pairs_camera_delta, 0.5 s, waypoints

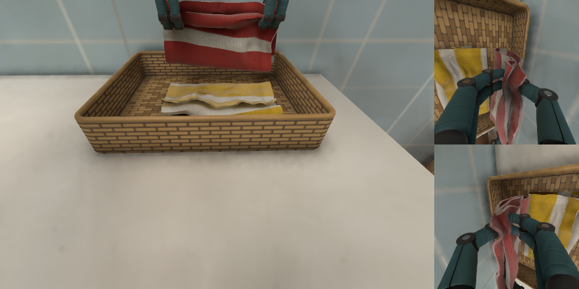R 110 -279 408, 1 29 96, 2 96 -29, 2, tips 0 -10 143, 12 9 145, -12 9 144. L -92 -276 404, -1 30 95, -1 -95 30, 6, tips 0 13 144, 12 -10 145, -12 -11 145. Base. Head 0 42. Camera 248, 0 -74 -67

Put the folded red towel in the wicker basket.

R: position x=+0 y=+29 z=+30 rotation rx=-2.0 ry=+0.0 rz=+0.0 grip=-2 thumb thumb_x=+0 thumb_y=+18 thumb_z=-9 index index_x=+0 index_y=-15 index_z=-7 middle middle_x=+0 middle_y=-15 middle_z=-7 | L: position x=+0 y=+30 z=+31 rotation rx=-2.2 ry=+0.0 rz=-0.1 grip=-6 thumb thumb_x=+0 thumb_y=-21 thumb_z=-12 index index_x=+0 index_y=+15 index_z=-7 middle middle_x=+0 middle_y=+16 middle_z=-7 | base forward=+0 left=+1 turn_left=+0.0
